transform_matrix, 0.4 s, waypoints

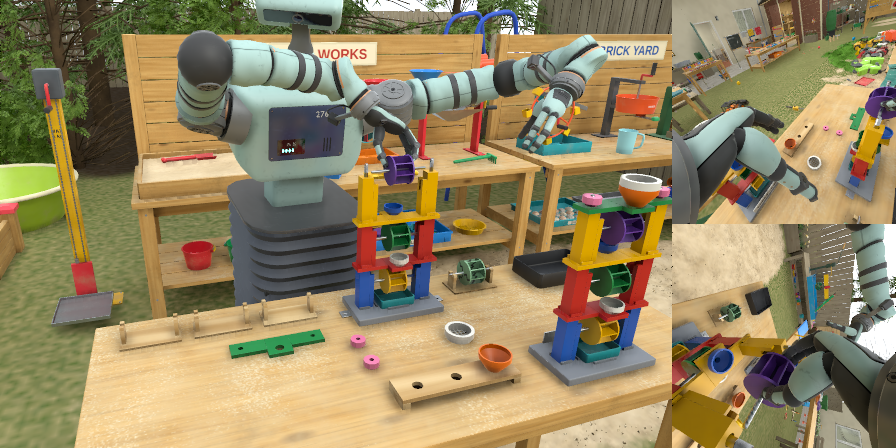R 371 110 331, 55 -3 -84, 4 100 -1, 36, tips 13 13 104, 17 62 105, 3 62 105. L 476 334 381, -27 -42 -87, -84 54 0, 81, tips 13 10 103, 18 -89 104, 3 -90 105. Base. Camera 1275 -373 594, -87 34 -37, 36 93 1
right matrix: -0.837 0.040 0.545 0.371 0.031 0.999 -0.026 0.110 -0.546 -0.005 -0.838 0.331; gripper: 0.036; thumb: 0.013 0.013 0.104; index: 0.017 0.062 0.105; middle: 0.003 0.062 0.105
left matrix: -0.471 -0.840 -0.270 0.476 -0.727 0.543 -0.420 0.334 0.500 -0.001 -0.866 0.381; gripper: 0.081; thumb: 0.013 0.010 0.103; index: 0.018 -0.089 0.104; middle: 0.003 -0.090 0.105
base: 0.000 0.000 0.000

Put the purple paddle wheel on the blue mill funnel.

right matrix: -0.839 0.034 0.543 0.371 0.025 0.999 -0.024 0.111 -0.543 -0.007 -0.840 0.304; gripper: 0.021; thumb: 0.015 0.041 0.097; index: 0.017 0.044 0.100; middle: 0.003 0.052 0.102
left matrix: -0.471 -0.840 -0.271 0.476 -0.727 0.543 -0.420 0.333 0.500 -0.001 -0.866 0.381
